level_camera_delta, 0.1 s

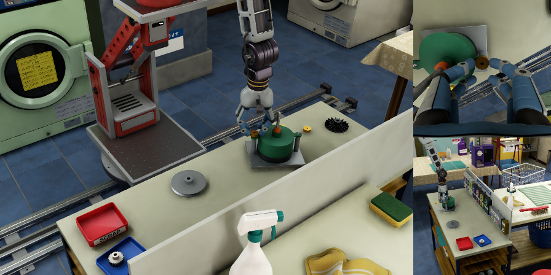R 146 815 1098, 0 100 0, -100 0 -4, 23, tips 19 -19 147, 18 20 147, -18 20 146, -18 -19 147. Base. Camera 911, 0 61 79, 100 0 0

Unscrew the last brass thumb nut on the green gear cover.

R502500500500514500498t500500499i500500499m500496500r500505500
